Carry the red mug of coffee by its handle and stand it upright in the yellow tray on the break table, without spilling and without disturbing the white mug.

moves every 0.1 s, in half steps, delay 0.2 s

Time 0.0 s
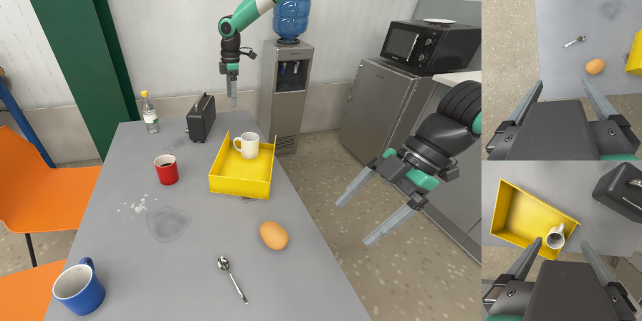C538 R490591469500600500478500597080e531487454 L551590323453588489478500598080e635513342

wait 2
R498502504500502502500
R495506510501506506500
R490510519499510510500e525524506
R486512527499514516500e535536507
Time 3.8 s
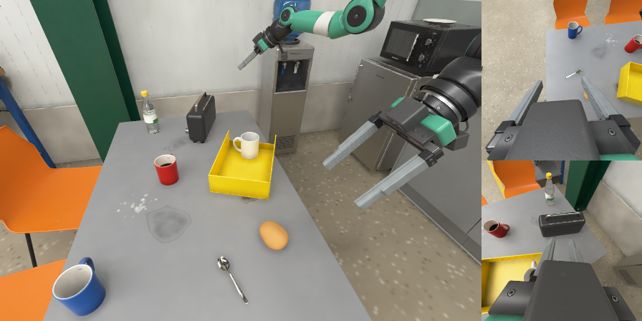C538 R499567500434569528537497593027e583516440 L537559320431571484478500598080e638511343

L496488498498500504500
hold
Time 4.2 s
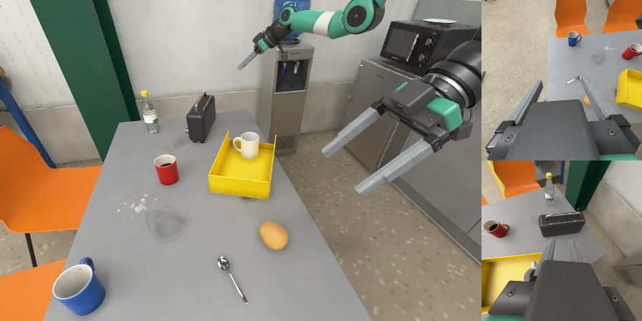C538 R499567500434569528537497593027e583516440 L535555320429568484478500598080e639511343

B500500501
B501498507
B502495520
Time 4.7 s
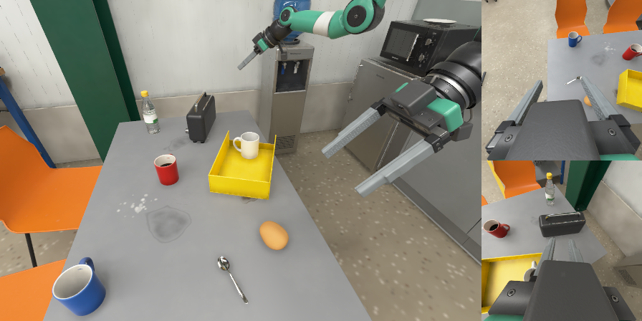C538 R497567499433569527536497593027e581516440 L536555319429568483477500597080e639511345

B507486561
B508484570
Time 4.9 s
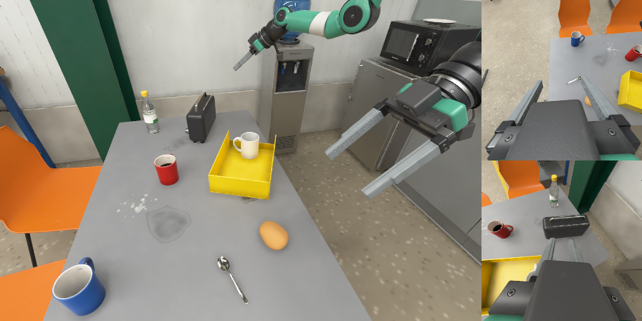C538 R490567495432569524531497595027e576516441 L539555318430568479471500596080e641511349

B509483576
B509482578
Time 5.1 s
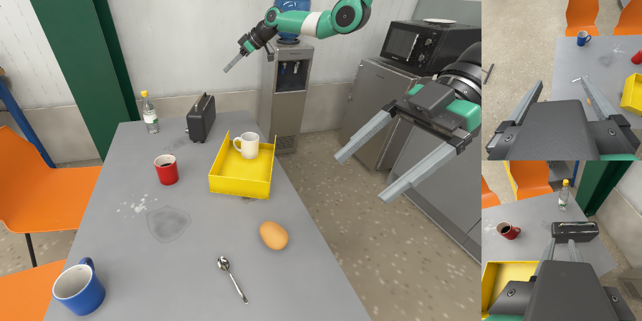C538 R478567487430569518522497598027e568516441 L543555315432568473463500593080e642511356

B508482576
B508484572
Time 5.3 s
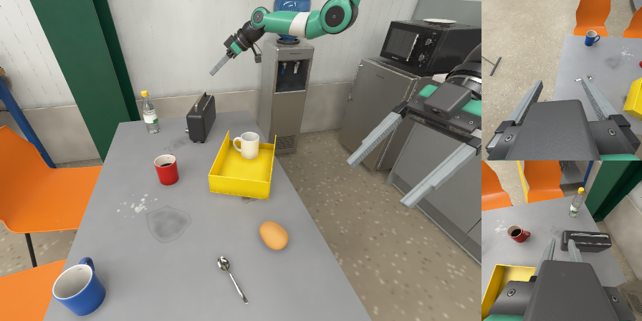C538 R465567476429569510511497599027e560516440 L549555312435568465453500588080e642511364

B507486564
B506488554
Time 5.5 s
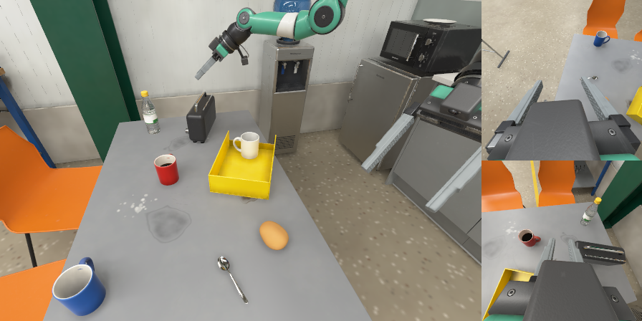C538 R454567464428569502500497600027e552516439 L554555311440568458444500583080e642511372

B504490541
B503494527
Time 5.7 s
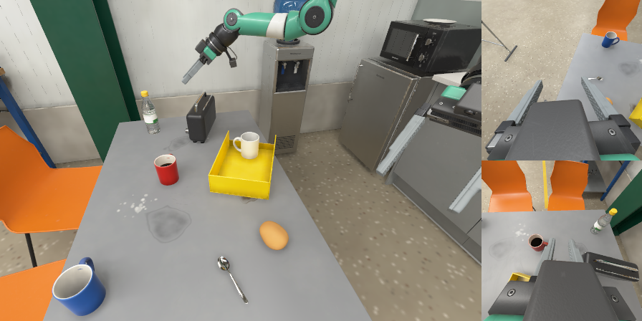C538 R445567453428569496491497600027e546516437 L559555309444568453436500577080e641511378

hold
hold
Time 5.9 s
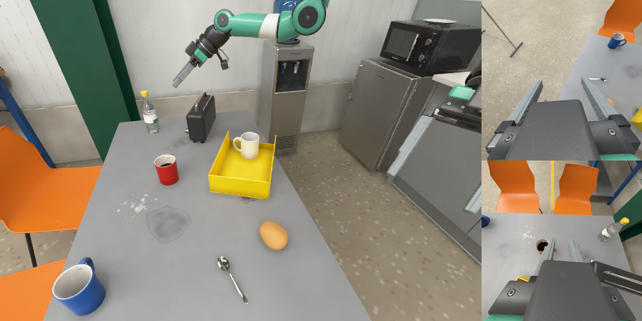C538 R441567447428569492486497599027e543516436 L562555309446568450432500573080e640511381

hold
hold
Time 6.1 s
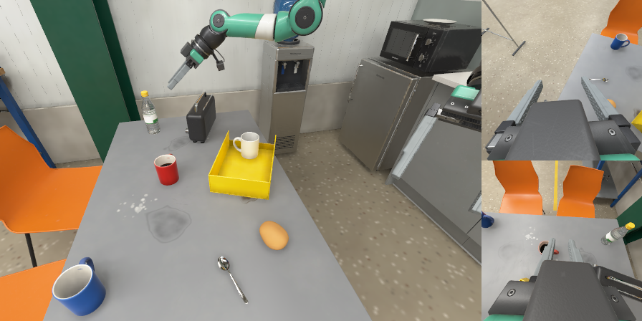C538 R440567445429569491485497599027e542516436 L563555308447568449431500573080e640511381

hold
hold
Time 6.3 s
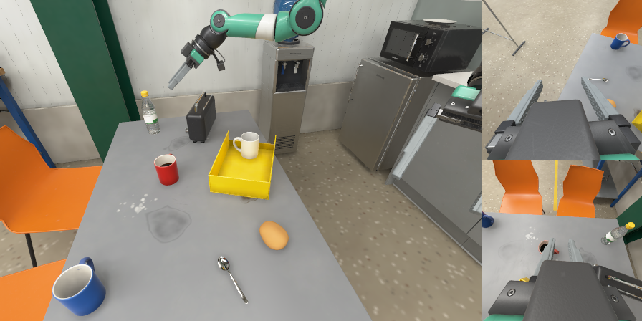C538 R440567445429569491485497599027e543516436 L563555309447568450431500573080e640511381

R500504500 L500506500
R500514500e500514500 L500514500e500514500
R500526500e500528500 L500526500e500528500
R500538500e500542500 L500538500e500542500
